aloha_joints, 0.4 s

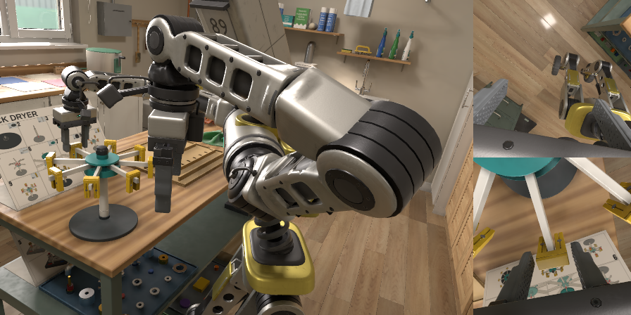R joints 95 39 -86 74 -94 96 -107, 555 -257 218, 8 -6 -99, 61 79 0, 48. L joints 26 124 20 131 -34 100 -135, 199 276 387, 0 0 -100, 0 -100 0, 110. Torso joints 412. Base. Camera 141 748 631, -8 -93 -37, -99 4 11
[0.456, 2.164, 0.354, 2.285, -0.587, 1.750, -2.365, 1.00, 1.652, 0.674, -1.503, 1.288, -1.642, 1.673, -1.876, 0.44, 0.412, 0.000, 0.000, 0.000]

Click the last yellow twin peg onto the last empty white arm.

[0.456, 2.165, 0.355, 2.285, -0.587, 1.750, -2.364, 1.00, 1.718, 0.676, -1.480, 1.269, -1.615, 1.747, -1.896, 0.73, 0.412, 0.000, 0.000, 0.000]
